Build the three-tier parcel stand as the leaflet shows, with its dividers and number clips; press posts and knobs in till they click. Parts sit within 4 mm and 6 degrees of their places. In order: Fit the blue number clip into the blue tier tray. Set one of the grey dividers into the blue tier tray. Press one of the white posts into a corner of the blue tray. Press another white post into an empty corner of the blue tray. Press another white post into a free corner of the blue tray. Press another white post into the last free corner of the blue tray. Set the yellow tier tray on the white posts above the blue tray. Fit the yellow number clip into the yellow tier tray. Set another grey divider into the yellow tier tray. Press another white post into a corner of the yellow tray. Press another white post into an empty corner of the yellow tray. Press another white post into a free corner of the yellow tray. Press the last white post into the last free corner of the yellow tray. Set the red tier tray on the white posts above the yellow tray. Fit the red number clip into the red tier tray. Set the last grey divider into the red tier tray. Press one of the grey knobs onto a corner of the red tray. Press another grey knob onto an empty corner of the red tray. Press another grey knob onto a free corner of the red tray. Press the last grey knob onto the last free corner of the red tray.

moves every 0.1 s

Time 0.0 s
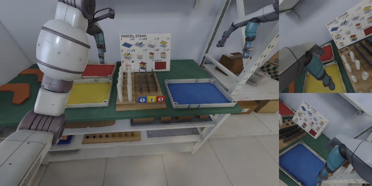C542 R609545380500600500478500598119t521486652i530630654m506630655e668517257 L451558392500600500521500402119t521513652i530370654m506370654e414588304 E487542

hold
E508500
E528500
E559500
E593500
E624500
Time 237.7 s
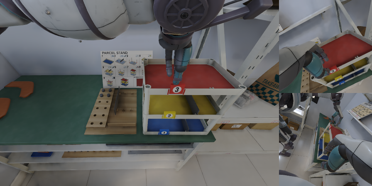C542 R629546299500600500406500533033t521531653i529585655m506585654e668566213 L529550330515599502497503400029t521467653i534418654m509418654e404503321 E499542

L469497526503518503500
L469501527503519503500
L469504526503519504500
L470505526504519504500
L470505526504519504500e463519481
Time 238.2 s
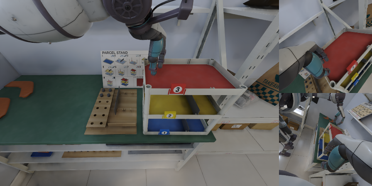C542 R629546299500600500406500533033t521531653i529585655m506585654e668565213 L513550344509600504462507408029t521467653i534418654m509418654e383512313 E499542

L469505526503519503500e465517480
L469504526503519503500
L469505525503518503500
L470506525504518504500
L469512526504518504500
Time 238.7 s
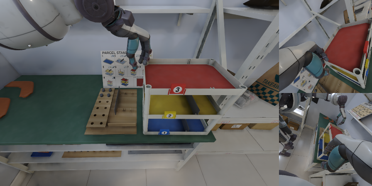C542 R629546299500600500406500533033t521531653i529585655m506585654e669565213 L498552357505600507434509425029t521467653i534418654m509418654e368521304 E499542

L471522525503518504500
L472534524503517503500e484524488
L475544522503516503500e486524489
L476549520503515503500e488524490
L477551519502514503500
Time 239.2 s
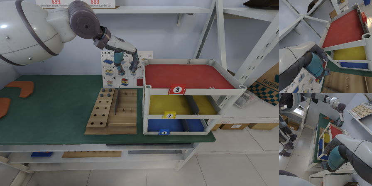C542 R629546299500600500406500533033t521531653i529585655m506585654e668566213 L484570369502599512415508448029t521467653i534418654m509418654e360533299 E499542

L477551519502513503500
L477550519502514503500
L477550519503514503500
L477550520503514503500e498521497
L477550520503514503500
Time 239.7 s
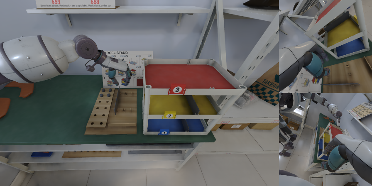C542 R629546299500600500406500533033t521531653i529585655m506585654e668566213 L473595379501599516405505470029t521467653i534418654m509418654e358546296 E499542

L477549519503514503500
L478549518503514503500
L479545517502513503500e506519503
L482539515502511503500
L486530512502508503500
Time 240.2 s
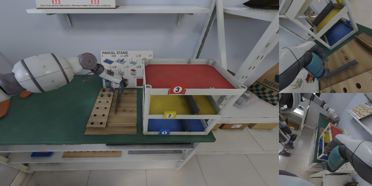C542 R629546299500600500406500533033t521531653i529585655m506585654e669565213 L463616387500598519400502491029t521467653i534418654m509418654e360557297 E499542

L491521508502505502500
L495511504501503501500
L498504501
hold
hold
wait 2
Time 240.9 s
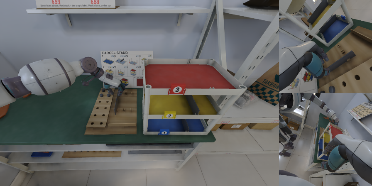C542 R629546299500600500406500533033t521531653i529585655m506585654e668565213 L460624390500598521400500498029t521467653i534418654m509418654e361560298 E499542

L502507502t500497500i500503500m500503500
L504514502t500495500i500505500m500504500
L503522502m500504500
L501523501500501500500t500496500i500505500m500505500e503508501
L499520500t500497500i500505500m500504500e502505501
